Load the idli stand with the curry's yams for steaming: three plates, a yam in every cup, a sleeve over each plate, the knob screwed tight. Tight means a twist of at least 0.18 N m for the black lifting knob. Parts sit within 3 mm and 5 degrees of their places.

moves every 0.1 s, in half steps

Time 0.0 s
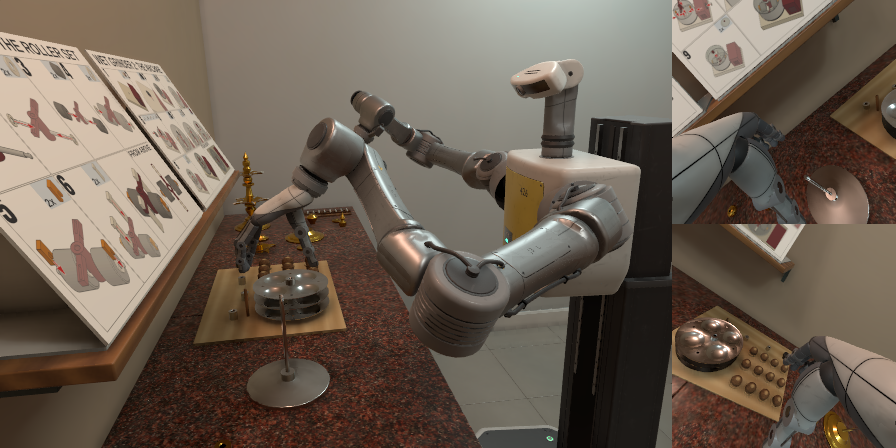C516 R504568590500600500400500501104t509490633i525612635m507613635r489613631e576552654 L471573454500600500600500499104t509510633i525388635m507387635r489387631e536565385

R502498499 L502498499
B500497499
B500490497
B500479493
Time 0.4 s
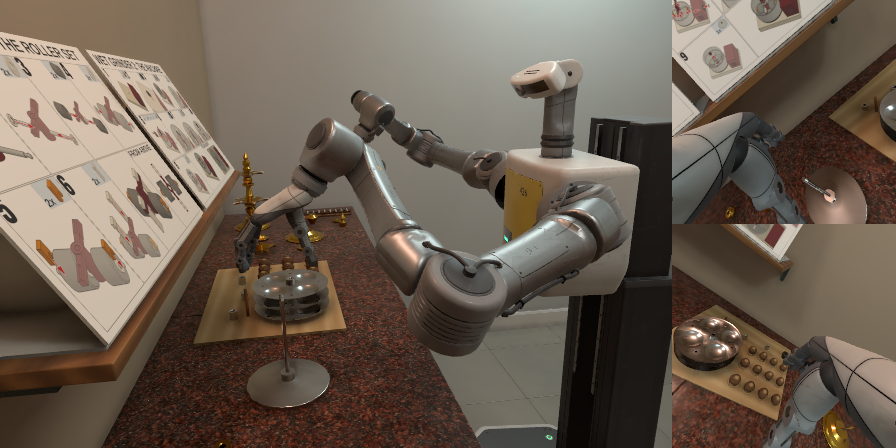C516 R504568592500600500400500501104t509490633i525612635m507613635r489613631e576552656 L471574456500600500600500499104t509510633i525388635m507387635r489387631e535565387

B500468490
B500458486
B500450484
B499442481
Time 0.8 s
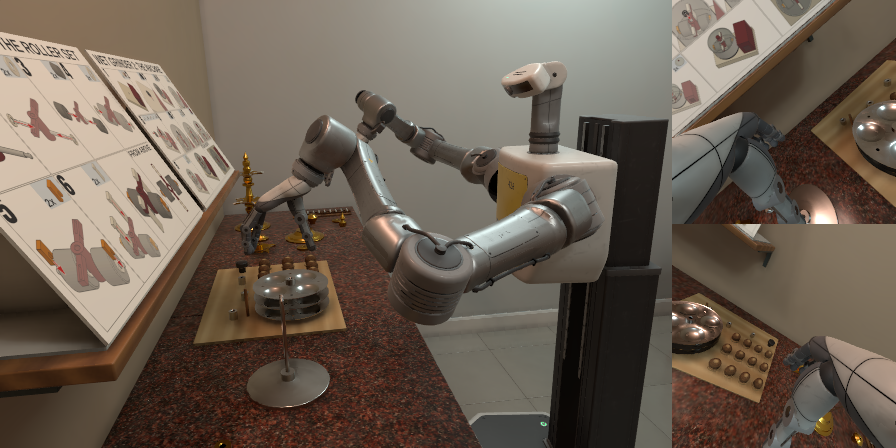C516 R508568616500600500400500506104t509490633i525612635m507613635r489613631e582552674 L469573481500600500600500495104t509510633i525388635m507387635r489387631e531565406

B499436479
B499432478
B499429477
B499427476
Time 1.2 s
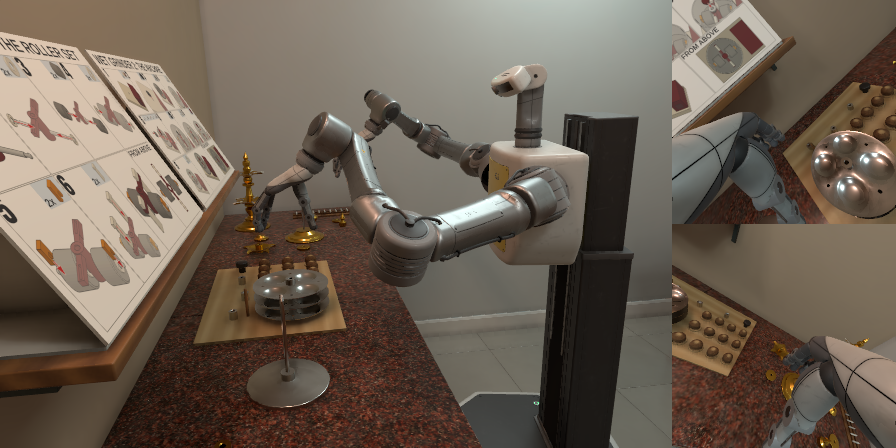C516 R516568652500600500401500512104t509490633i525612635m507613635r489613631e594552704 L469573520500600500599500488104t509510633i525388635m507387635r489387631e526565440

B499428476
B500431477
B500434479
B499440481
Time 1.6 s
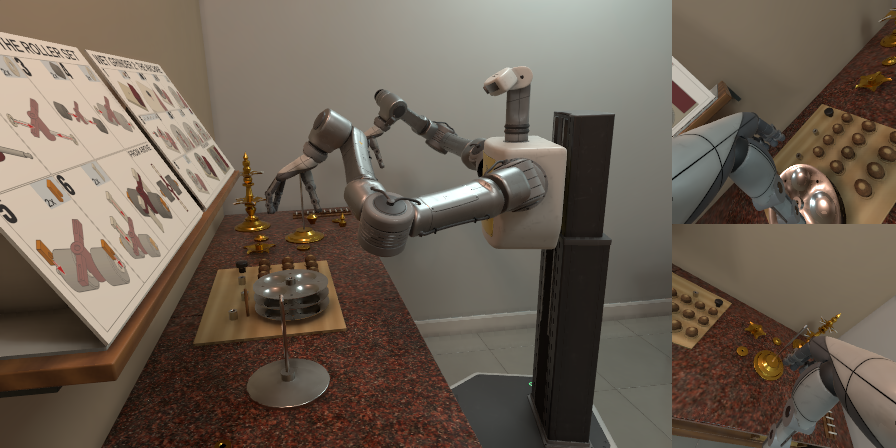C516 R527568688500600500402500518104t509490633i525612635m507613635r489613631e608552734 L471573559500600500598500482104t509510633i525388635m507387635r489387631e523565476

B499447483
B500455485
B500464488
B500475491
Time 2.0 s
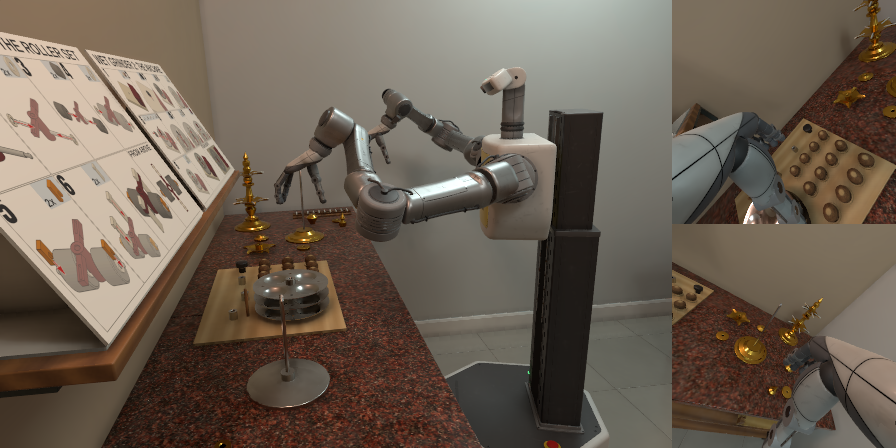C516 R534568709500600500402500522104t509490633i525612635m507613635r489613631e618552754 L474573583500600499598500478104t509510633i525388635m507387635r489387631e522565499

B500486495
hold
hold
hold
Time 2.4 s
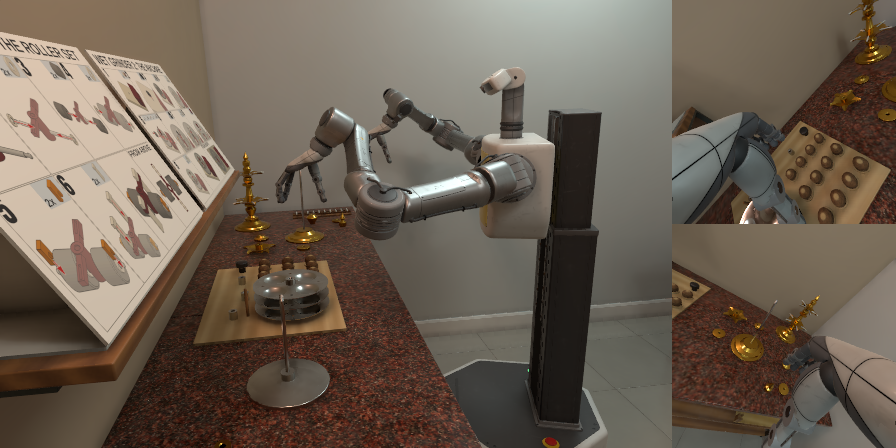C516 R535568711500600500403500522104t509490633i525612635m507613635r489613631e620552758 L474573585500600500597500478104t509510633i525388635m507387635r489387631e522565504

hold
hold
L502498499
Lr500507501
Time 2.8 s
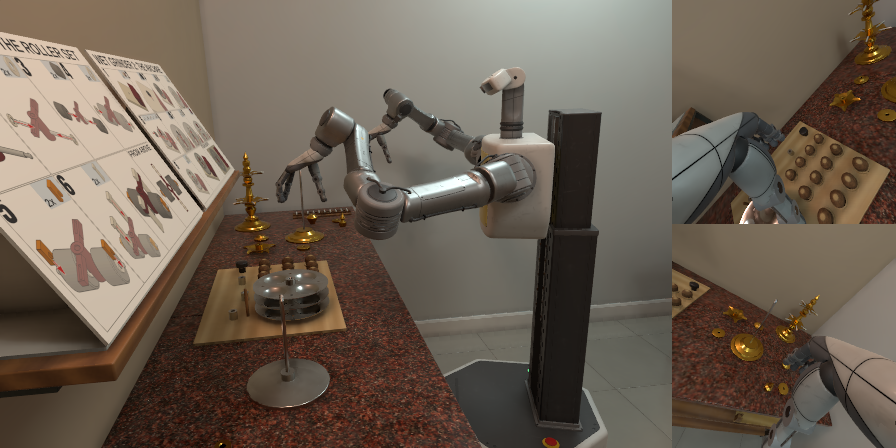C516 R536568712500600500403500523104t509490633i525612635m507613635r489613631e620552758 L474573585500600500597500477104t509510633i525388635m507387635r489387631e522565504

Lr499535497
Li501500500r500565471
Lr500557448
Lr503530447
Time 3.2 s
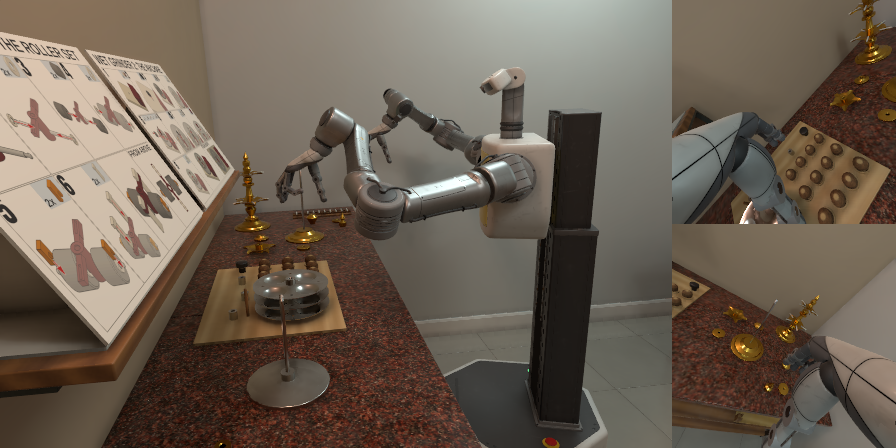C516 R535568711500600500403500523104t509490633i525612635m507613635r489613631e620552758 L474573585500600500597500478104t509510633i526388635m507387635r489455591e522565504

Lr501506473
Lr501501492
Lr500500495
L502494499
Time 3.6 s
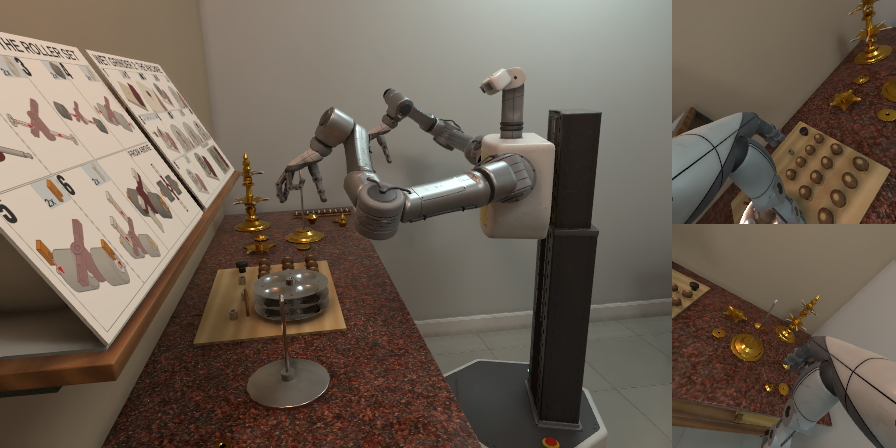C516 R535568711500600500403500523104t509490633i525612635m507613635r489613631e620552758 L474573585500600500597500478104t509510633i526388635m507387635r489457573e522565504

L504482499e497482503
L502472493t501495501i500504501m500503500e499472498
L499468481503496501500t501492501i500507501m500507500e505476490
L497480463504492500500t502489500i500510500m500510500e511488479
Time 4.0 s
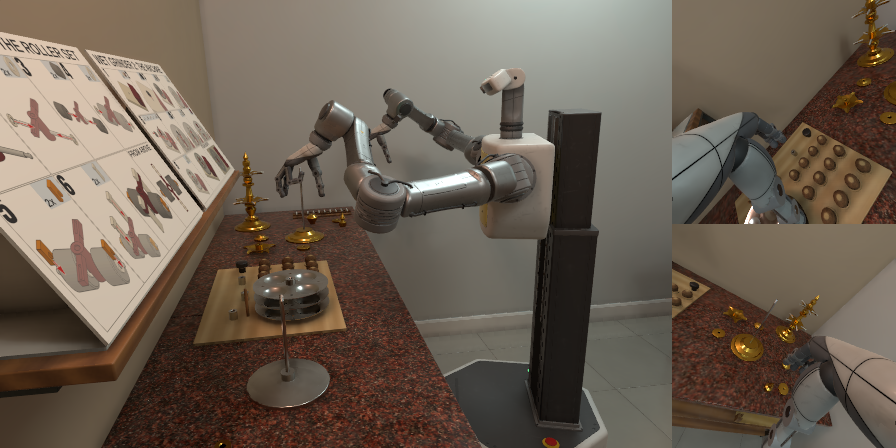C516 R535568712500600500403500523104t509490633i525612635m507613635r489613631e620552758 L474568583500600501598500479094t510504634i526394636m506392635r489457571e523561503

L493506441506488500500t502490500i500510500m500510500e525506458
L488532417508484499500t502491500i500510500m500510500
L485552392511478500500t502491500i500510500m500511500
L484564380511474500500t502490500i500510500m500511500
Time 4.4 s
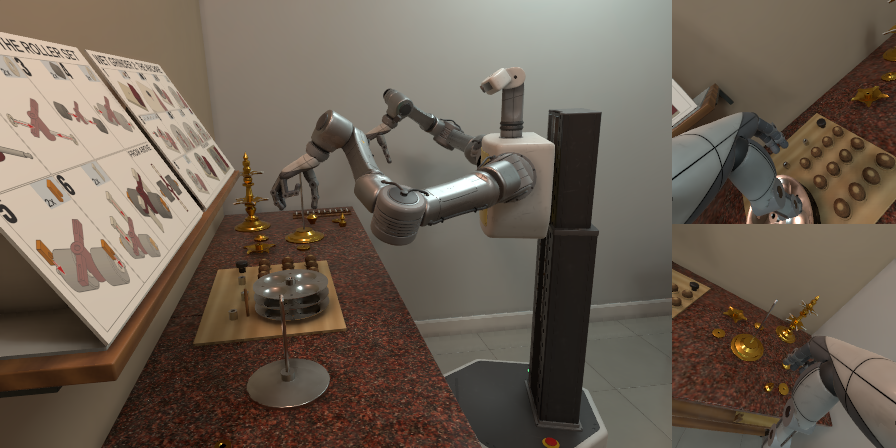C516 R535568711500600500403500523104t509490633i525612635m507613635r489613631e620552758 L471576566500600507600501492069t512491634i526407636m506406635r489457571e531564490

L484574378513474499500t502489500i500510500m500511500
L484580384511476500500t502490500i500510500m500511500
L486586390511476500500t502490500i500510500m500511500
L487586404509478501500t500492499i499505499m500505499
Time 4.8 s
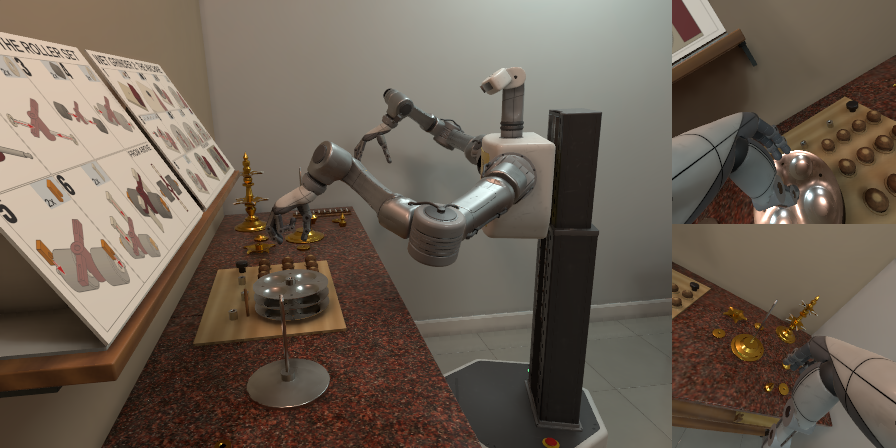C516 R535568711500600500403500523104t509490633i525612635m507613635r489613631e620552758 L468593543498599515600500509043t514479634i526420636m506420635r489457571e548571474

L490584429506484500500t500502500i500502500m501500500
L494570457503492501500t500502500i500502500m500501500
L499550481500496500500t500499500i500501500m500501500
L502528493500498500500t502480496i499509498m500509497r500500498
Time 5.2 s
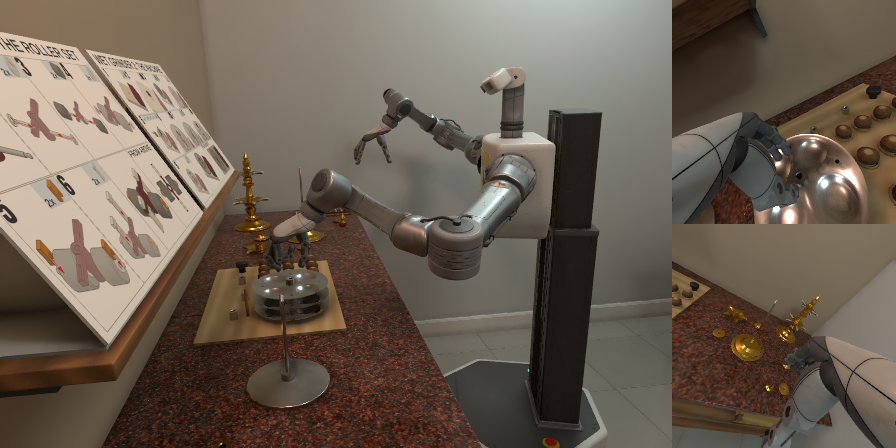C516 R535568711500600500403500523104t509490633i525612635m507613635r489613631e620552758 L466606535498598517599500515040t514478634i525422635m507421635r489457571e556576469

L502512499t500500501i500501500m500501500r500500501
Lt499501501i501500500m500500501r500500501
L503498501t499508502i501496501m500497502
hold
hold
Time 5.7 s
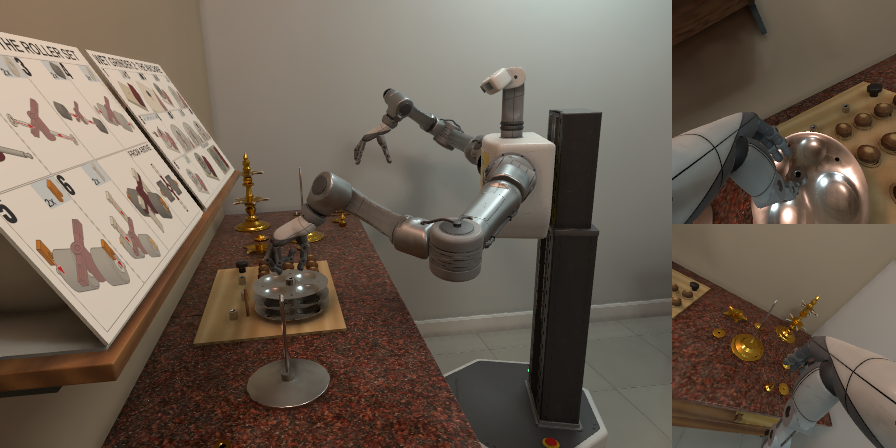C516 R535568711500600500403500523104t509490633i525612635m507613635r489613631e620552758 L466607535498598517599500515037t514476634i526423635m507422635r489457571e556577469

hold
L502496499
hold
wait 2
L503506501
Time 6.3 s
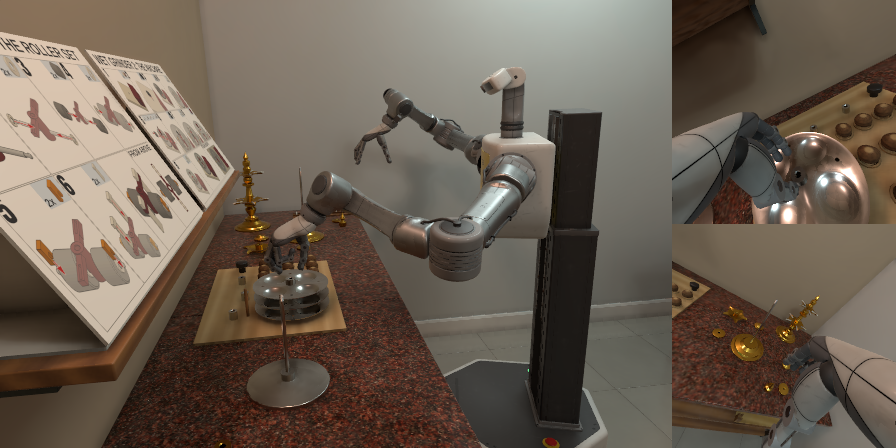C516 R535568711500600500403500523104t509490633i525612635m507613635r489613631e620552758 L466606535498598517599500515038t514476634i526422636m507422635r489457571e556577469

L501514504t501497500i500502500m500502500
L500528506t501493500i500505500m500505500
L500536506i500506500m500505500
L500534506t501495500i500506500m500505500
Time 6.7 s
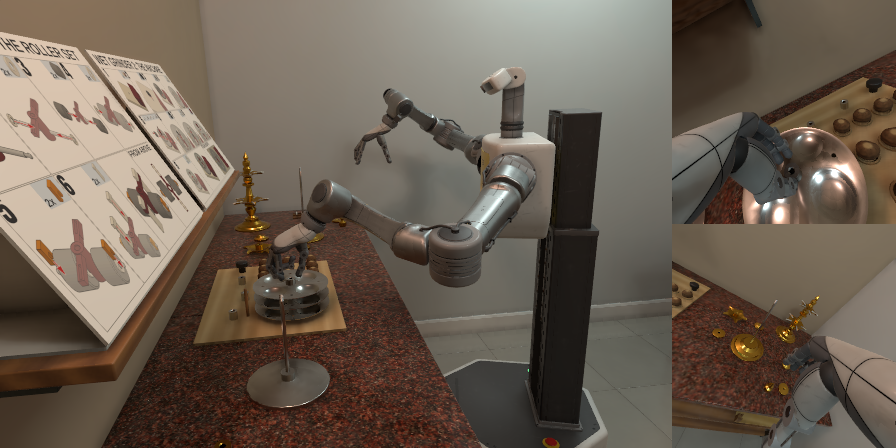C516 R535568711500600500403500523104t509490633i525612635m507613635r489613631e620552758 L466613536498598517599500515027t515470634i526427636m507427635r489457571e556580470

L501524504t501496500i500506500m500505500
Lt501496500i500506500m500505500
L503502501t500501500i500506500m500505500
Li499501500m500503500
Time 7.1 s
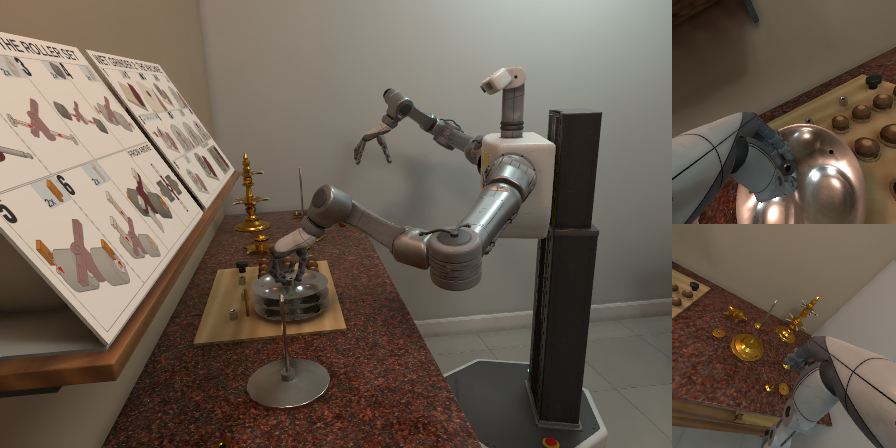C516 R535568711500600500403500523104t509490633i525612635m507613635r489613631e620552758 L466615536498598517599500515021t515469635i526432636m507431636r489457571e556582470

Lt501491497i499504498m500503498r500500499
Lt502480494i499507497m500505497r500500497
Lt503475492i499510496m500508496
Lt502478493i498511497r500500497
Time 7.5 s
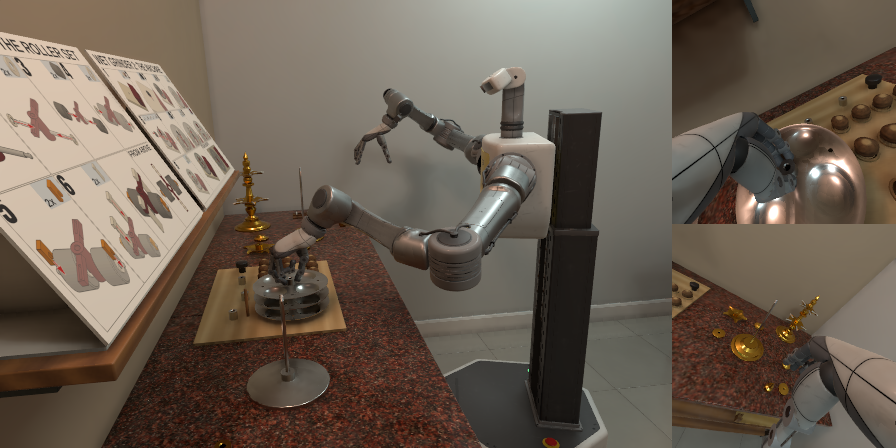C516 R535568711500600500403500523104t509490633i525612635m507613635r489613631e620552758 L466615537498598517599500515018t516467634i526432635m507432635r489457569e556582470

Lt502479494r500500497
Lt501483495i498510497m499507497r500500497
Lt501486496i498509497m499506498r500500497
L502496499t501486496r500499497
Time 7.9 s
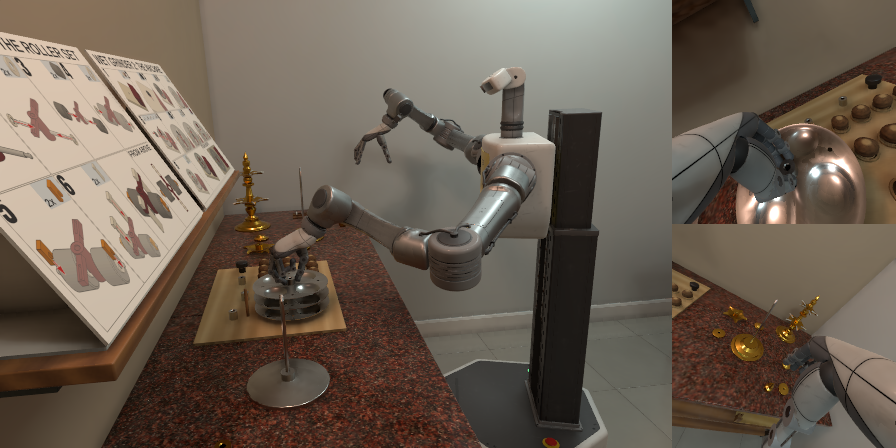C516 R535568711500600500403500523104t509490633i525612635m507613635r489613631e620552758 L466615537498598517599500515018t516467634i526432636m506432635r489457565e556582470

L502486499t501486496r500499497
L501470497t501485496r500499497e495480498
L502444493500498500500t501484495
L504424481500494500500t501483495m500507497r500499498
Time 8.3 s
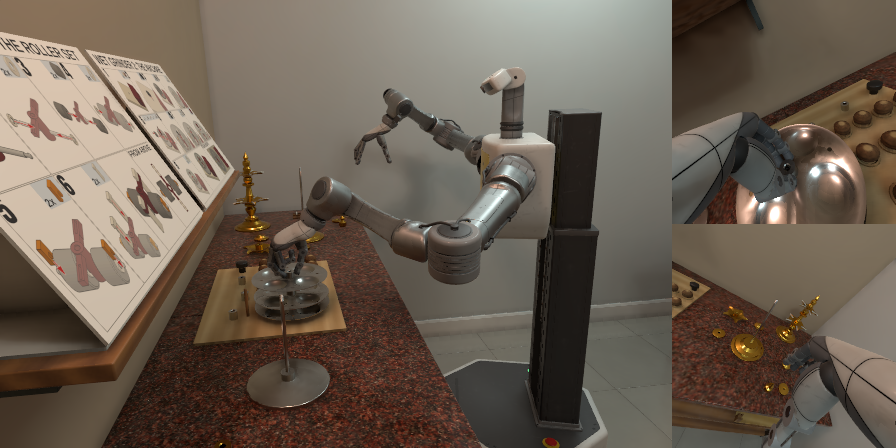C516 R535568711500600500403500523104t509490633i525612635m507613635r489613631e620552758 L466608536497598517599500516019t516467634i526432636m506433635r489455562e556578469

L506412453500484500500t501481494i499511497
L509414422500474500500t501479493i498512496m500509496r500498499
L510424396500464500500t501479493
L510436381500460500500t501479493
